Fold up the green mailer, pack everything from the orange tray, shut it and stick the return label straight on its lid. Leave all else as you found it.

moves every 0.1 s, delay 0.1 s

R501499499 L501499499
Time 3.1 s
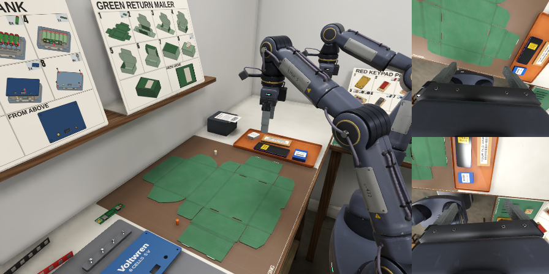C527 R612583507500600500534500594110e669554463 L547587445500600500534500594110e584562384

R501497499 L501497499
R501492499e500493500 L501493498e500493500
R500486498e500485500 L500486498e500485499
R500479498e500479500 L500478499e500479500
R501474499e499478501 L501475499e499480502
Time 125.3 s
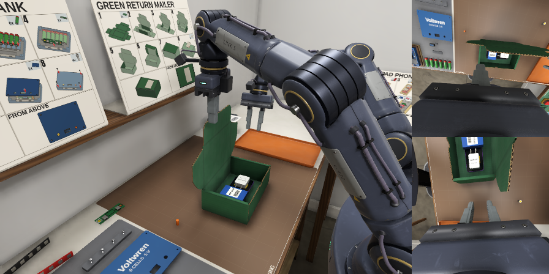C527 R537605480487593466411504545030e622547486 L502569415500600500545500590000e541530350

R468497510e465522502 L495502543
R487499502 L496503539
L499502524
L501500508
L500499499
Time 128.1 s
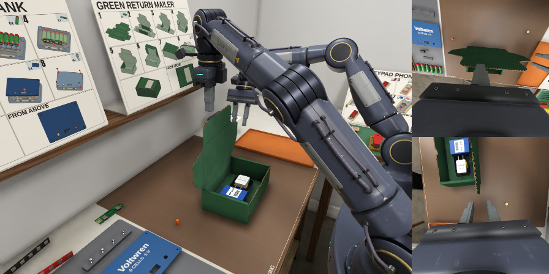C527 R529605483487593464411505545030e606537469 L500570431500600500545500589000e539538369

hold
hold
hold
L503508497
L505515496
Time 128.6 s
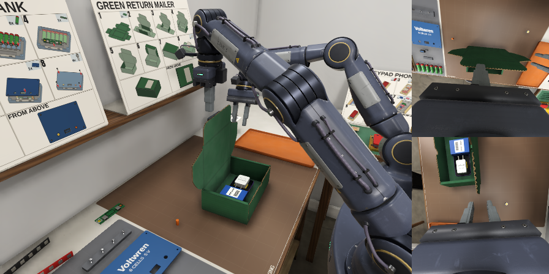C527 R529605483487593464411505545030e604536465 L500570431500600500545500589000e539538369

L503515496
L502510498e495502494
L511506494
L520507490
L520509490
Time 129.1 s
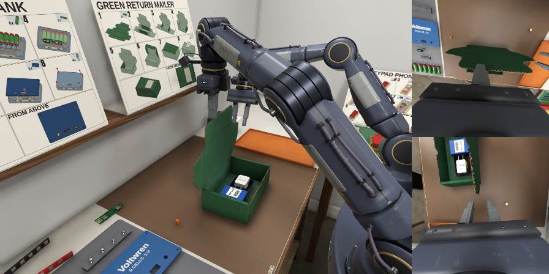C527 R529605483487593464411505545030e604536465 L504575429500600501545500590000e538535362

L513510493
L509510495
L508511495
L509512495
L510515494
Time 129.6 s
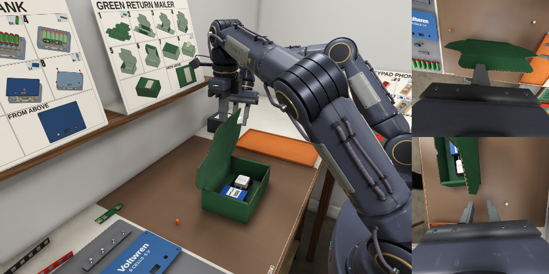C527 R529605483487593464411505545030e603536465 L511576426500600500545500590000e541530354

L513521493
L514528493
L512532494
L508532495
L503532498
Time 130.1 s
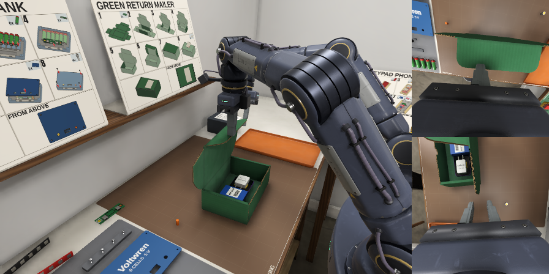C527 R529605483487593464411505545030e604536465 L517589423500600500545500589000e542528348

L498530500
L494525502
L491521504
L488517505
L491512503
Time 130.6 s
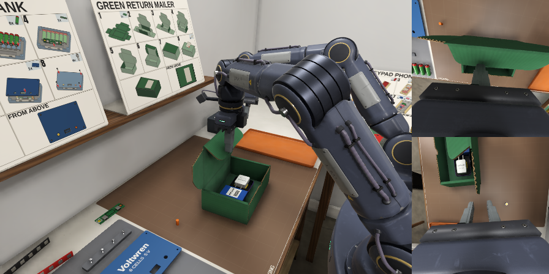C527 R529605483487593464411505545030e604536465 L514600424500600500545500589000e539530350

L511502490500501500500e501497490
L530494476501503501500
L524492468504514502500
L505496468507526502500
L490500467509532501500
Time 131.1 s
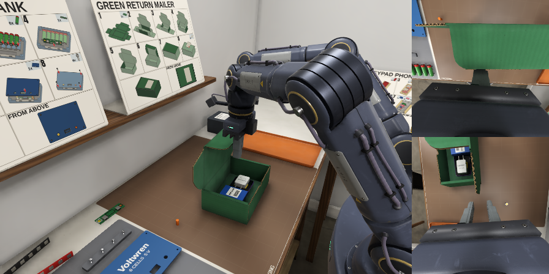C527 R529604483487593464411505545030e604536465 L520600415499600504556498583000e542527341

L485501467509533502530
L484501466509533502500
L485501467508533502500
L483502469508533502500
L480502472509533502500
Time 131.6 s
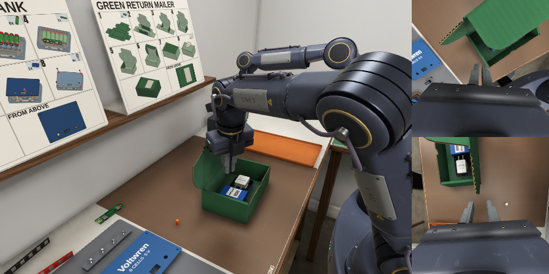C527 R529604483487593464411505545030e604536465 L512601398503598519593490535013e546525321

L475503479509533502500e487513482
L470505484509534503500
L467506489509534503500
L466506494509532502500
L465505507507525502500
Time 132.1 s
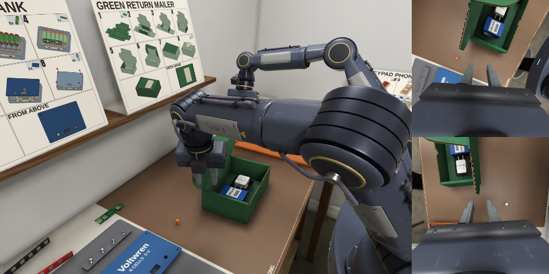C527 R529605483487593464411505545030e604536465 L497603390515594530596493475030e539532312

L466504518504516502500
L479501516501508501500
hold
L501499500500500501500
hold
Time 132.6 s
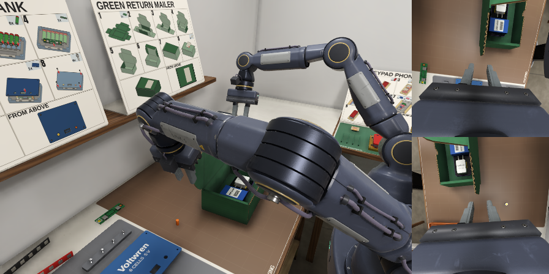C527 R529605483487593464411505545030e604536465 L486605395520593532589496455030e526543318

hold
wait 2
L501499500
L502498501
hold
hold
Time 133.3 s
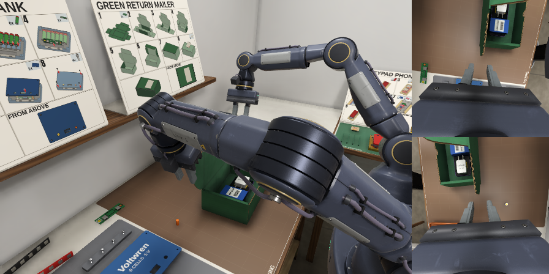C527 R529605483487593464411505545030e604536465 L486605395520593532589496455030e526543318

hold
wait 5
R498499490501500501500 L506499508501500501500
R496499481501501503500 L510499517501501502500
R494499475501501503500 L513499521501501503500
R495499478501500503470 L513500520501500503470
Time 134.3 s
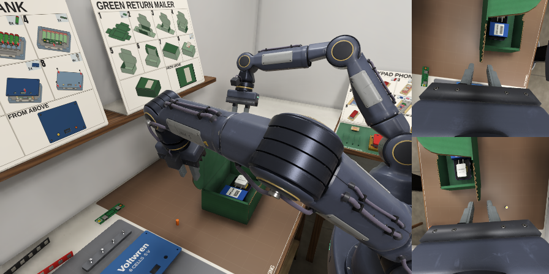C527 R527605477484593466411502546030e605533463 L489605401518593532589498454030e527542320

R496499485501500502500 L509500513
hold
hold
hold
hold
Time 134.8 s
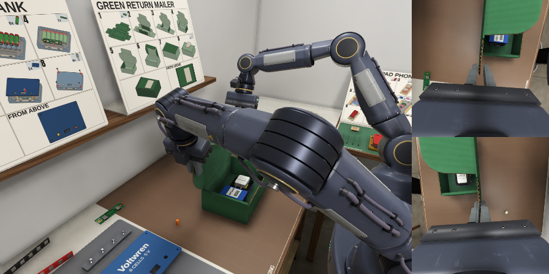C527 R526604473483593467411500546002e606532461 L491605404517593533589500455003e527541321

hold
hold
R502500499500502500500 L502499499500498500500
R506500496500513500500 L506499498500487500500
R511500493500526500500 L512499496500475499500
R513500490500533500500 L516499496500467500500
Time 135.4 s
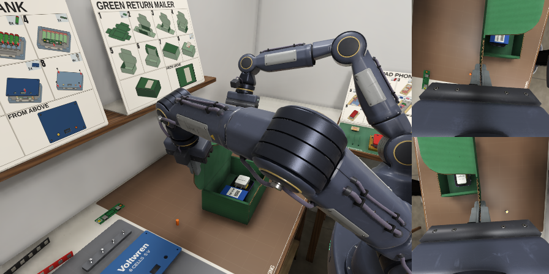C527 R526604473480593468414500552002e608530460 L492605404514593534592500461002e529539320

R513500489500533501500 L517499498501466501500
R511500487500534502500e524481477 L517499500501466502500e530477497
R510501486501534503500 L516500501502467502500
R507502485501534504500 L516501503503466503500
R506503485501533506500 L516502505504466504500
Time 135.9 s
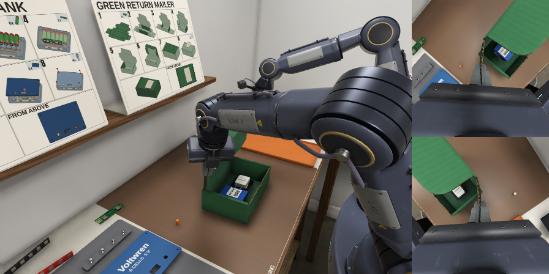C527 R532605466461591489466497594002e624518447 L500605403487591539596503526002e548525317

R504504486500530507500 L514503506505469505500
R502504486500529508500 L512503507506471505500
R500506487500528509500 L510504508507472505500
R498507487500527511500 L509505508508473506500
R497508488499525512500 L508507508510474507500
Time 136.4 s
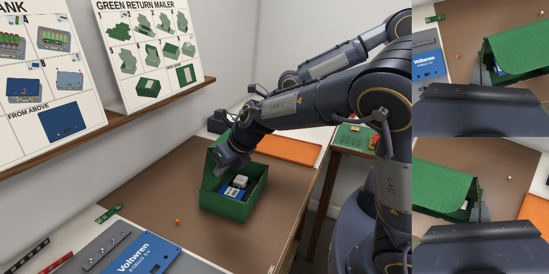C527 R534607460450585513516495599002e628514437 L506607406460585534571505570002e556520322

R496509489499523513500 L506508508511476507500
R496511492501519515500 L504509508511480509500
R498513495503511516500 L502511505511488512500
R498515499506504517500 L501514502510495515500
R498517501508502518500e462523456 L500515500509498518500
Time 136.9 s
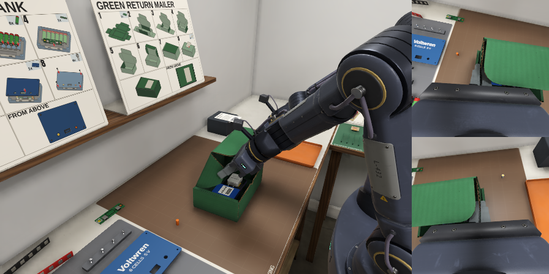C527 R532612455435567535550503587002e616517404 L508612410433567531540497591002e555519337

R498519502509501518500 L499517501509499518500
R497519502510500518500 L497517502509500518500
R498517503508500516500 L498515503508500516500
R499510502504500509500
L501502501501500502500
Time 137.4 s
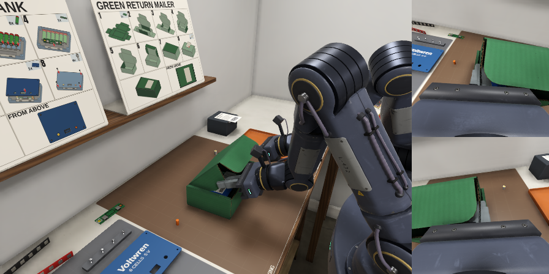C527 R530620456418538544549505587002e594534388 L507621411416537540541495591002e543529356

hold
L501499500
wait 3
L501499500500500499516
hold
hold
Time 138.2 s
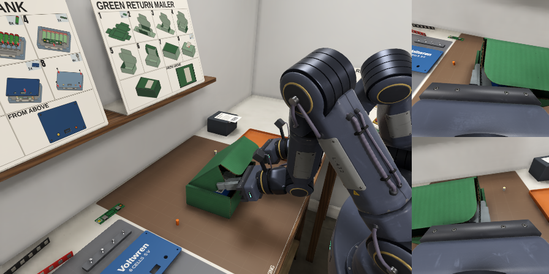C527 R530620456418537544549505587002e594534388 L507621411416537540541495591002e544529355

hold
hold
L501499500500500500500
L506497497
L519492488
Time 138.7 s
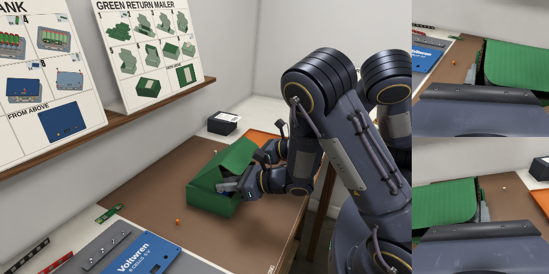C527 R530620456418537544549505587002e594534388 L508620410416538540541495591018e544528355

L524485478499501500500
L512479469497504500500
L496477470491509498500
L490476483483516497500
L492476498479521496540
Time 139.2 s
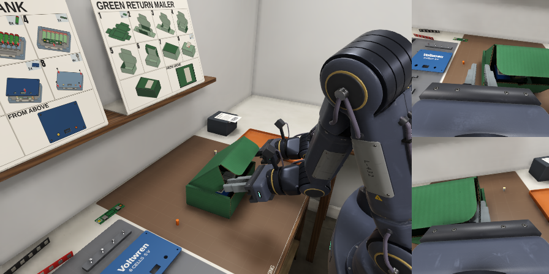C527 R530620456418537544549505587002e594534388 L512612398421543544549502587018e552520337

L495479504481519496540
R501501500 L498485504486515497540
L498488504488513498540
L497487503488512498540
L499489505489512498540
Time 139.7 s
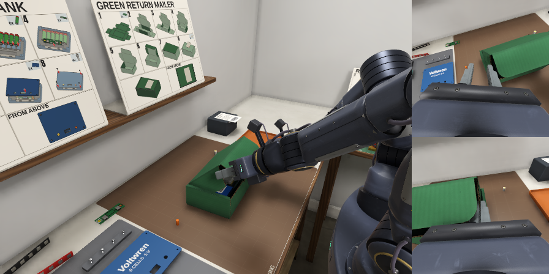C527 R530620456418537544549505587002e594535388 L509602400439561550574523563045e569516316

L500491507489512498527
L501492507489511498500
L501492506489511498500
L502493508488512498500
L505495515484516497500e492500513
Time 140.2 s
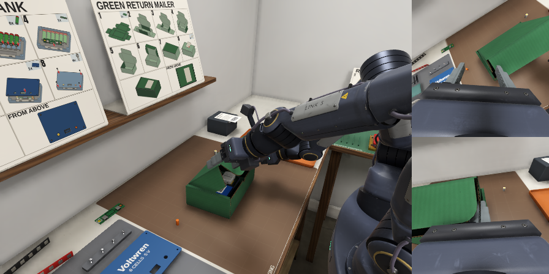C527 R530620456418537544549505587002e594535388 L508598403451573548586530542072e569516316

L508497521480521496500
L511498527477524496500
L512498528476525495500
L513498530475527495500
L512498528475526495500
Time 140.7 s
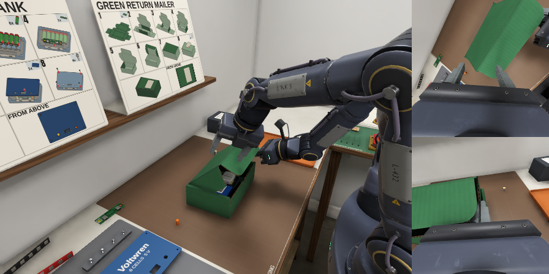C527 R530620456418537544549505587002e594535388 L513597417474592530595530490072e558518332

L510503524477524496500
L508509521480521496500
L505520513487514498500
L503529506
L502524501499501500500
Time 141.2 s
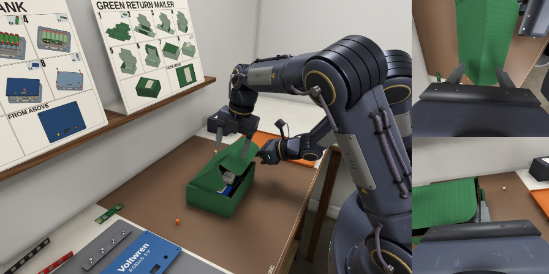C527 R530620456418537544549505587002e594535387 L516603426485598508588517455072e550523349

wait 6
R501500500499500499516
hold
hold
hold
R500499499499500499500
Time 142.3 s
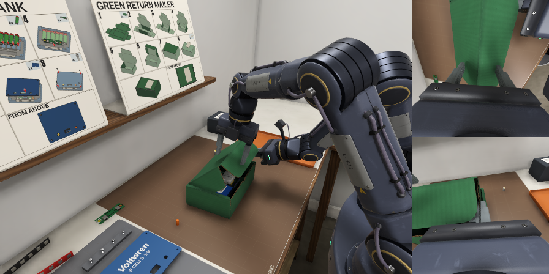C527 R531621456418536545549505587015e593535388 L516607426485599507587516454072e549524351

hold
R505496496
R519491490
R532485494499500500500 L500505500
R535481515497500501500e523472528 L499515500501499501500
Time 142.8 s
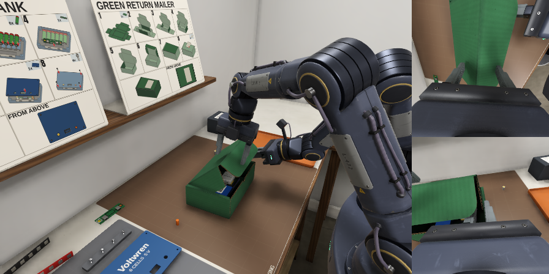C527 R535619454418537544549505587018e600531387 L517607426486599507588516454072e549524351

R529479537491501503500e520467556 L498524500500499501488
R520482548482502504500e529463581 L496525501501499502500
R513482551475503506540e545467596 L495519502501499503500
R509484553472503508540e553479595 L495512502501500503500
R507486556471504509540e547493581 L495509502501500502493
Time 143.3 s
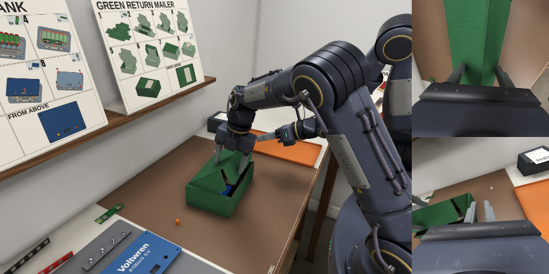C527 R546609474417542535550533580018e619515427 L514616427482598509588520456061e547526354

R504492555472503508540e524504557 L497506501
R502496555472503507529e502510543 L498504500
R502500555472503507500e485515537 L501505498
R502500555472503507500e477519536 L503507497499500499516
R503500556470503508500e473524538 L506508496498500497500
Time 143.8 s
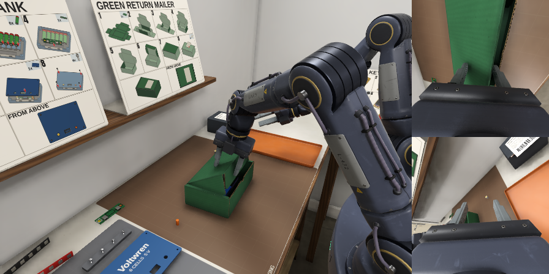C527 R548606503412543519546573550060e620520451 L514619427481598510587522456058e547527354

R503500557470504508500e473530540 L508508495498500495500
R502500557470504508500 L510508494497500493500
R501498556471504508500 L511507494496500492500
R502497557471504508500 L512509493495500491500
R502497553473503508500 L511510494495500490500
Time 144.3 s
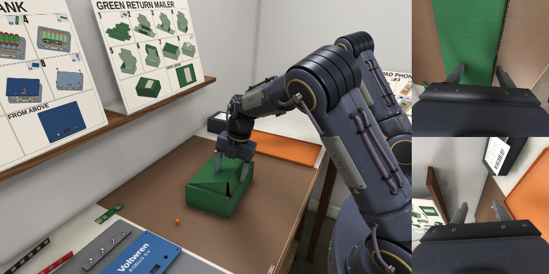C527 R550606533406535503535594501060e611538473 L518622425490599505589511455074e544529355

R501498531484502505500 L507510496496500492500
R500498511 L504509497497500494500
R499497499500501501500 L503508497
R500498498 L502508498
L502507498
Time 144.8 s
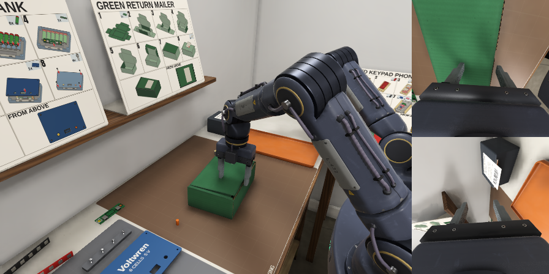C527 R550606545405530499530594482060e611545480 L520627424499600500589501455074e541531358

L501506498
hold
hold
R500499499
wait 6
R500498499
hold
hold
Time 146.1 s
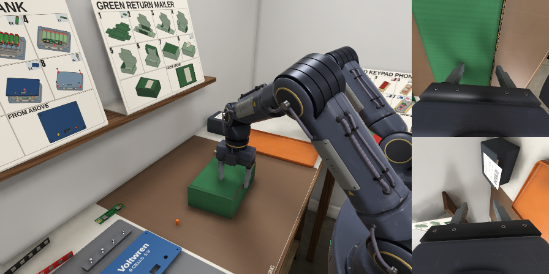C527 R550606545404530499529594482060e611545480 L520628424498600501589502455074e541531358

R498502500 L501501499
R492516503502500503500 L502487505
R486532507504500506500 L503473514499500498460
R484541509504500508500 L504476530500500499460
R483540510504500508500 L506491543500500499460
